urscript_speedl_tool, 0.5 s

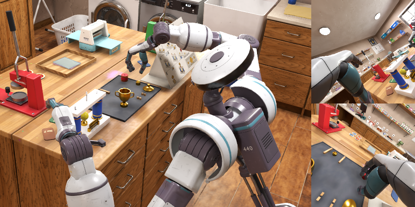R -23 964 1986, 0 100 -1, -90 1 43, 34, tips 22 31 153, 34 85 154, 9 85 155. L -285 858 1271, -38 66 65, 33 75 -57, 119, tips 21 14 152, 30 -130 154, 6 -130 154. Base. Camera 1081, 4 51 86, 100 -8 0

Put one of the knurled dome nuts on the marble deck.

speedl(in_tool([-0.069, 0.002, 0.103, -0.01, -0.01, 0.00]), a=5) # right
rq_move(182) # right
set_thumb([0.000, 0.000, 0.000]) # right
set_index([0.000, 0.000, 0.000]) # right
set_middle([0.000, 0.000, 0.000]) # right
speedl(in_tool([0.000, 0.000, 0.000, 0.00, 0.00, 0.00]), a=5) # left
rq_move(0) # left
set_thumb([0.000, 0.000, 0.000]) # left
set_index([0.000, 0.000, 0.000]) # left
set_middle([0.000, 0.000, 0.000]) # left
set_base([0.000, 0.000, 0.000])
